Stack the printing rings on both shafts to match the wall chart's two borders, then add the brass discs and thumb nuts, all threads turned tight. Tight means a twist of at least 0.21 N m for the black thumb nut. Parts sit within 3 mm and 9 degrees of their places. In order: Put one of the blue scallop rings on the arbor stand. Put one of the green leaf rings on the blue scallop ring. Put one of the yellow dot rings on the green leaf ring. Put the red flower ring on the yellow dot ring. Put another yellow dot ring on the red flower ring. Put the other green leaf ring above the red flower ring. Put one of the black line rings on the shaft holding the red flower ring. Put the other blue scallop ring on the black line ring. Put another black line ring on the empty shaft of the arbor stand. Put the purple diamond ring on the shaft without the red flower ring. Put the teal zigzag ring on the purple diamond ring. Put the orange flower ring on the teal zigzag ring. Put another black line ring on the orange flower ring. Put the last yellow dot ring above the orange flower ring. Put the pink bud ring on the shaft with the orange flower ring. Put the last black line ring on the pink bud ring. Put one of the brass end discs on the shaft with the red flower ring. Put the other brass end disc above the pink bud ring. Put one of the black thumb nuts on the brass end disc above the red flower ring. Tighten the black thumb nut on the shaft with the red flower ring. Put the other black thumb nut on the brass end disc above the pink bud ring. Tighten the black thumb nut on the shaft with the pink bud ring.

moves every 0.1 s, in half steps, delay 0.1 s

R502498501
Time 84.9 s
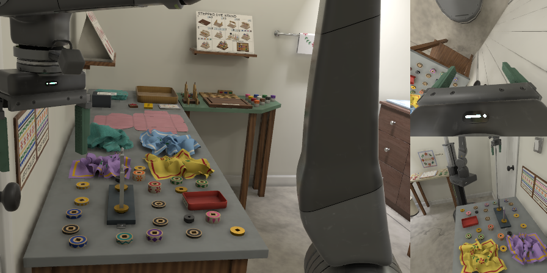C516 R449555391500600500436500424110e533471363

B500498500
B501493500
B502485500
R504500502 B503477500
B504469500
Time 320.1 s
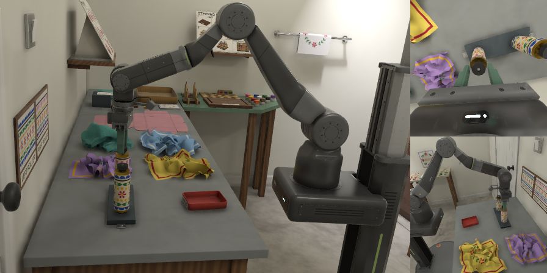C516 R442608561500600500514500401042e522502555

R503500501500384500500
R501498502500384500500
R500498500500384500500
R502498499500382500500
R502498499500382500500
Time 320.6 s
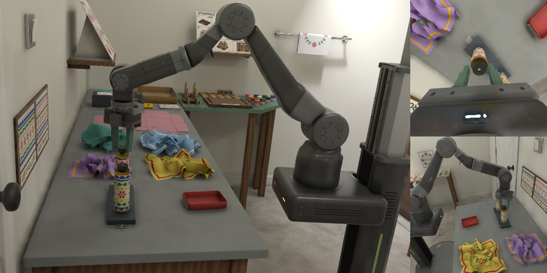C516 R442608561500600500595500468042e521502555

R503498501498384501500
R503500501498384501500
R503498501501384502500
R502498499501384502500
R502498499500384500500
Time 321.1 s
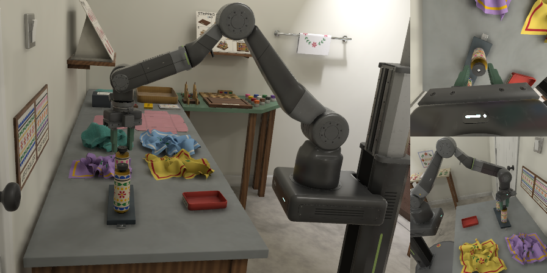C516 R442609561500600500571500571042e522502555

R502498499500410500481
R502498499500456500500
hold
hold
hold
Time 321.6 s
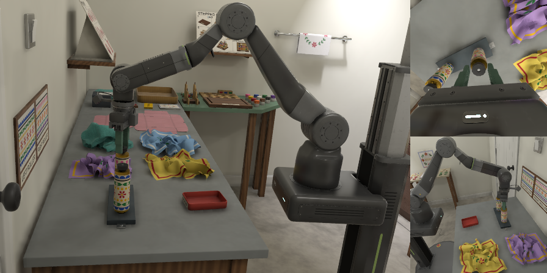C516 R442608561500600500515500599042e522502555

hold
R502500499500528500500
R502500499500574500500
R502500499500606500490
R502500499500616500500
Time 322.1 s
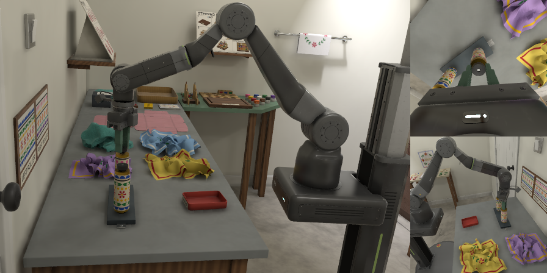C516 R442608561500600500540500592031e522502555

R502500499500616500500
R502500499500616500500
R500500500500600500500
R499500498500568500500
R499500498500546500500
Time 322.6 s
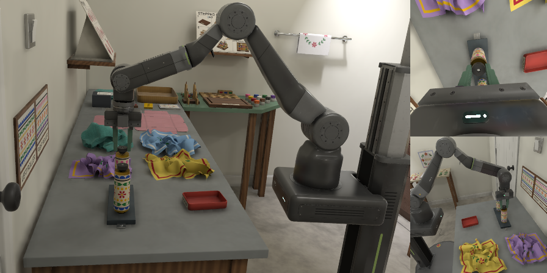C516 R442608562500600500599500511031e522502555

R499500498500540500500
R499500498500538500500
R499500498500538500500
R499500498500556500500
R499500498500586500500
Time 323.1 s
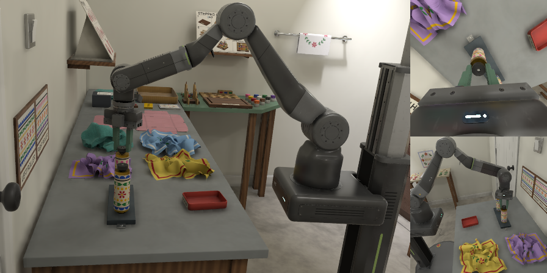C516 R443608562500600500596500471031e522502555

R499500498501608502500
R499500498501616502500
R497500499501618502500
R497500499501616502500
R498500501501616502500
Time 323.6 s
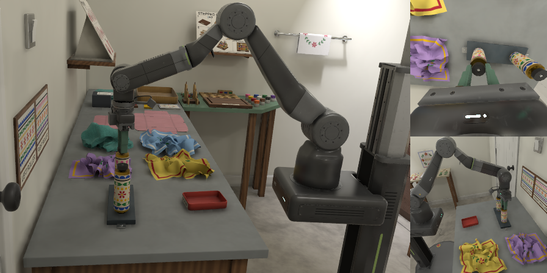C516 R443609561501600500529500404031e522502555

R498500501499618503500
R498500501499618503500
R498500501501616502500
R498500501501616502500
R498500501501616502500
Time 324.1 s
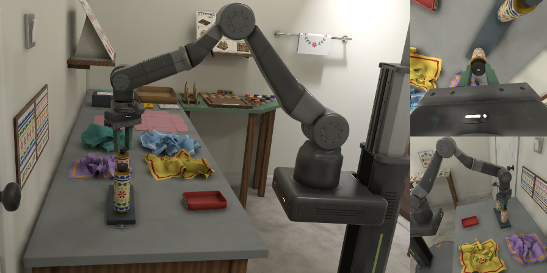C516 R443609561501600500427500431031e522502555

R498500501501616502500
R499500503501618502500
R499500503501618502500
R501500502501616502500
R501500502500598500500
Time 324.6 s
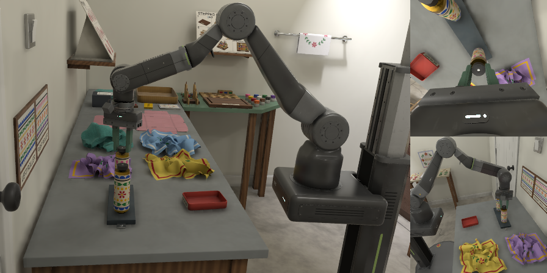C516 R442609561500600500406500535031e522502555

R501500502500568500500
R501500502501548502500
R501500502500540500500
R501500502500538500500
R501500502503538501500
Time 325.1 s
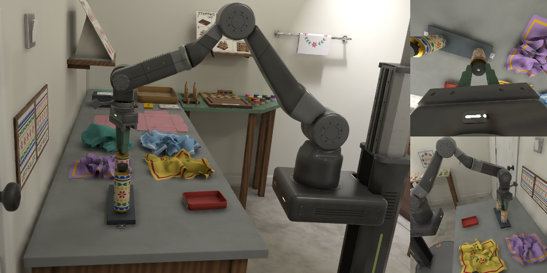C516 R442609561500600499446501584031e522502555

R501500502502530499500
R501498502500514500500
hold
hold
R501498502501498502511
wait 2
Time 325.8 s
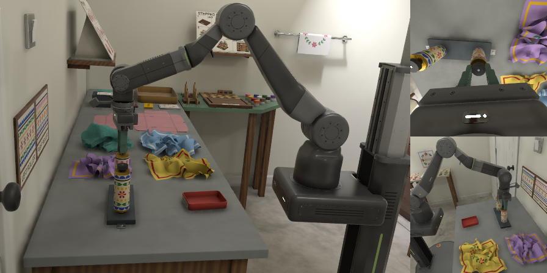C516 R442609561500600500465500594031e522502555

R501498502500500500500
hold
R502500499
R504500499501472502500
R504498499500426500500
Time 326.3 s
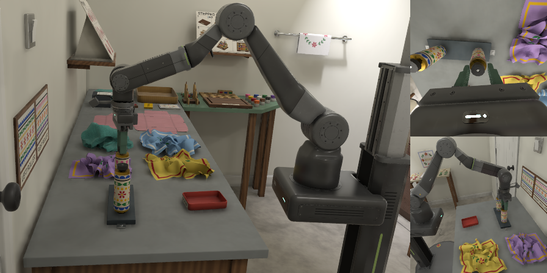C516 R442609561500600500465500594042e521502555

R502496499500394500500
R500498500500386500500
R502500499500384500500
R502500499500384500500
R503498501500384500500
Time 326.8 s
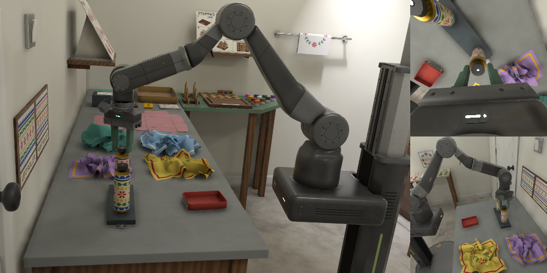C516 R442609561500600500404500529042e522502555

R503498501500382500500
R503498501500382500500
R502498499500384500500
R502498499500384500500
R502498499500384500500
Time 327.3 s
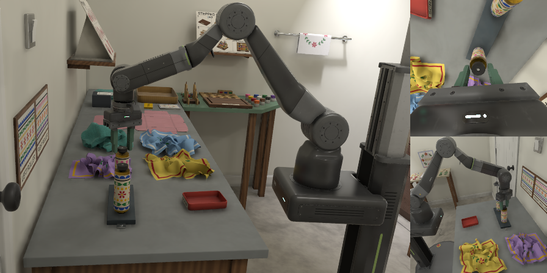C516 R442609561500600500432500427042e522502555

R502498499500384500500
R503498501500384500500
R503500501500384500500
R502500499500384500500
R500498500500384500500
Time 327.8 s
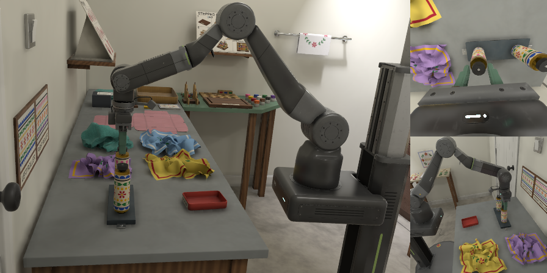C516 R442609561500600500534500406042e522502555

R500498500500382500500
R503498501500382500500
R503498501500384500500
R503498501500384500500
R502500499501384502500
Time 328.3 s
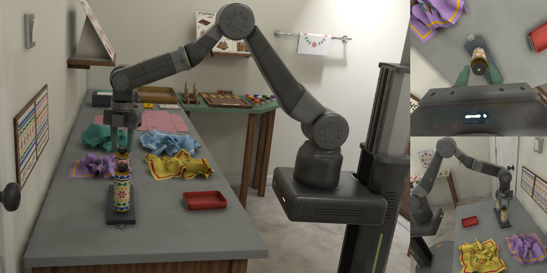C516 R442609561500600500599500489042e521502555

R502500499501384502500
R502498499500384500500
R502498499500384500500
R503498501500384500500
R503498501500410500482
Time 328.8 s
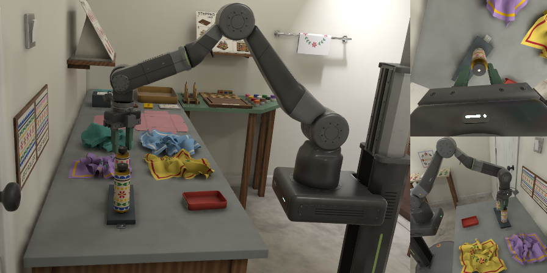C516 R442609561500600500555500584042e522502555

R502498499500456500500
hold
hold
hold
hold
R502498499500526500490
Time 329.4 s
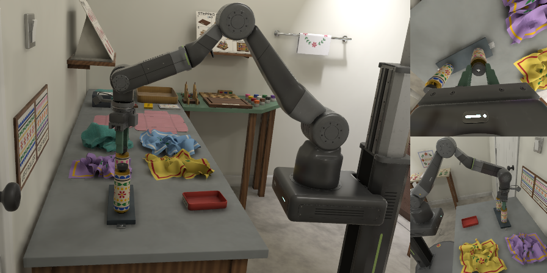C516 R442609561500600500516500599031e522502555

R502498499500574500500
R502498499500606500500
R502498499500614500500
R502498499500616500500
R502498499500618500500
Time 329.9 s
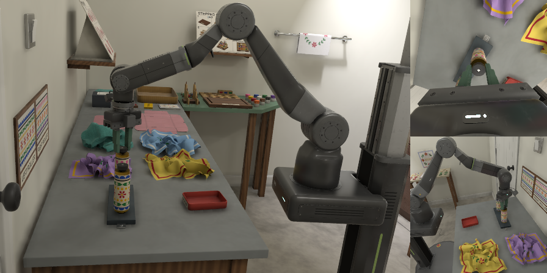C516 R442609561500600500575500566031e522502555

R500498500500616500500
R499498498500616500500
R499498498500616500500
R499498498500616500500
R499498498500618500500
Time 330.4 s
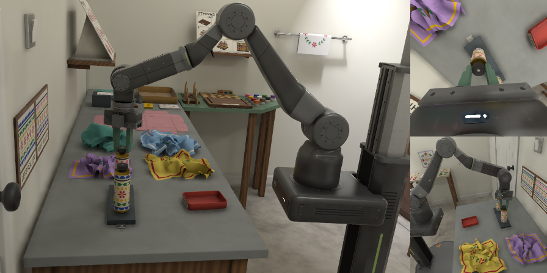C516 R443609562500600500593500462031e522502555

R499498498501618502500
R497498499501616502500
R497498499501616502500
R498498501501616502500
R498498501501616502500
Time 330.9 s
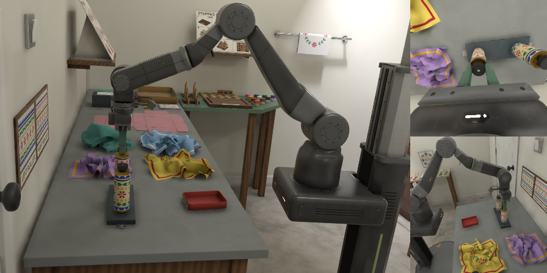C516 R443609561500600500507500400031e522502555

R498498501501616502500
R498498501501616502500
R498498501500618500500
R498498501500618500500
R499498503502616499500
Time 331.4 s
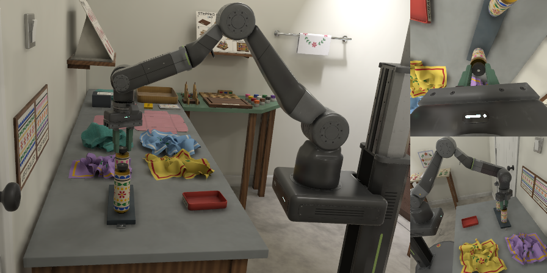C516 R443609561500600500414500449031e522502555

R499498503502616499500
R499498503501616502500
R501498502501616502500
R501498502501616502500
R501498502500616500500
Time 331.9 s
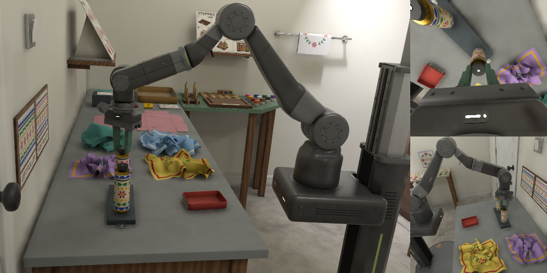C516 R442609561500600500416500554031e521502555

R501498502500590500500
R501498502502544499500
hold
hold
R501498502501500502511
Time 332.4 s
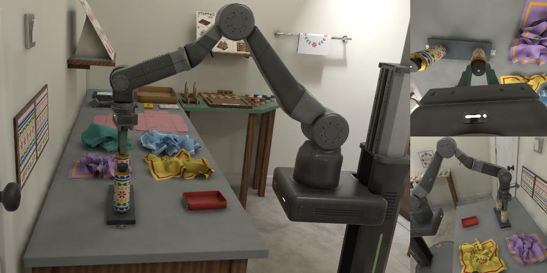C516 R442609561501600500464500593031e521503555

hold
hold
hold
R502500499500490500500
R504500499500450500500
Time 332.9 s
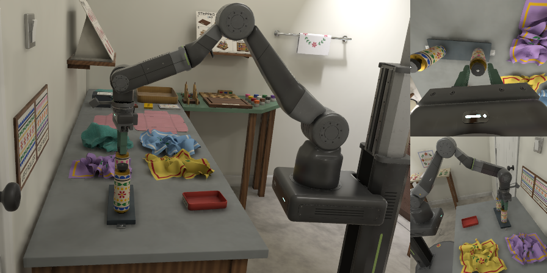C516 R442609561500600500464500593042e521502555

R504498499500408500500
R502498499500388500500
R502498499500384500500
R503498501500382500500
R503498501500382500500
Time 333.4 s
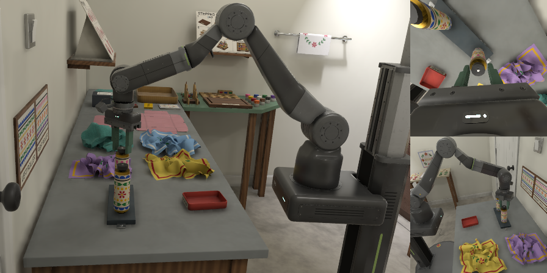C516 R442609561500600500408500539042e521502555

R502498499500384500500
R502500499500384500500
R502498499500384500500
R501498502500384500500
R501498502500384500500
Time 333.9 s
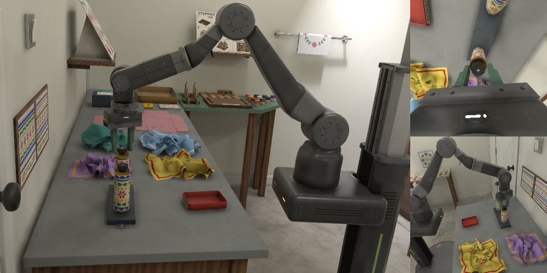C516 R442609561500600500424500435042e522502555

R502500499500384500500
R502498499500384500500
R502498499500384500500
R503498501500382500500
R503498501500382500500
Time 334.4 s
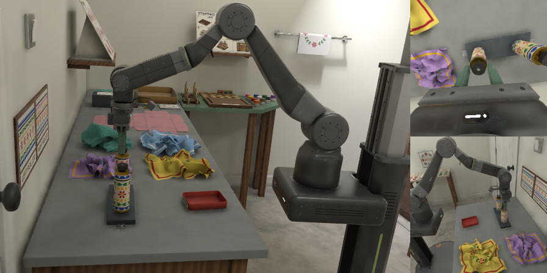C516 R442609561500600500524500403042e522502555

R502498499500384500500
R502498499500384500500
R502500499500384500500
R503500501500384500500
R503498501500384500500
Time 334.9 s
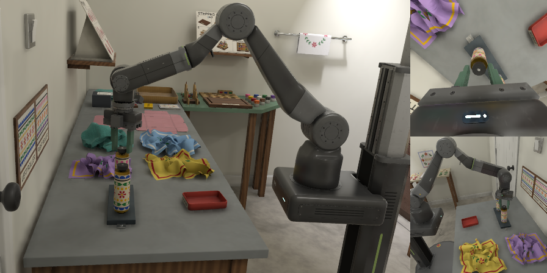C516 R442609561500600500598500479042e521502555

R503498501500384500500
R502498499501384502500
R502498499501382502500
R502498499500382500500
R500498500500392500482
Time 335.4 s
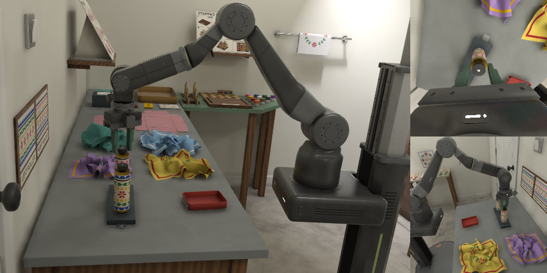C516 R442609561500600500563500578042e522502555

R500498500500434500500
R503498501500476500500
hold
R502500499500508500500
R502500499500550500493
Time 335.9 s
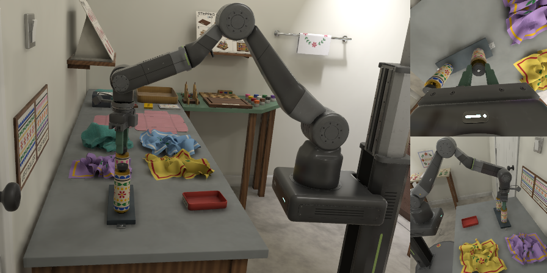C516 R442609561500600500515500599029e521502555

R502500499500594500504
R502500499500614500500
R502500499500616500500
R502500499500616500500
R501500497500616500500
